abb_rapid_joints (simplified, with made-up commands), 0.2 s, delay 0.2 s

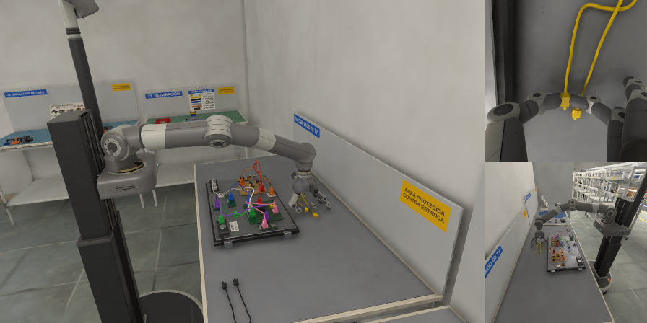R joints 25 81 45 53 -71 70 -12, 797 -70 19, 6 1 -100, 99 14 6, 11, tips 0 -19 157, 30 103 173, 0 15 159, -30 102 173. Torso joints 881. Base. Camera 302 -1188 739, 18 92 -36, 98 -21 -6
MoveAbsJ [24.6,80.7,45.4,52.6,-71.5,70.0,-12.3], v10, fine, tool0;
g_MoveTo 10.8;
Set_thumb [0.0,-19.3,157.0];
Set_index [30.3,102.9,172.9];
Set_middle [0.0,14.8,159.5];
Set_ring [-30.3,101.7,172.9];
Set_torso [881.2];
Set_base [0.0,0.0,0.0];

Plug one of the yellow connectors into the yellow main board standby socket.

MoveAbsJ [31.1,79.6,46.6,53.0,-71.9,71.9,-17.1], v300, fine, tool0;
g_MoveTo 0.0;
Set_thumb [0.0,-15.3,154.8];
Set_index [30.3,98.3,174.7];
Set_middle [0.0,5.6,155.1];
Set_ring [-30.3,94.7,175.9];
Set_torso [882.9];
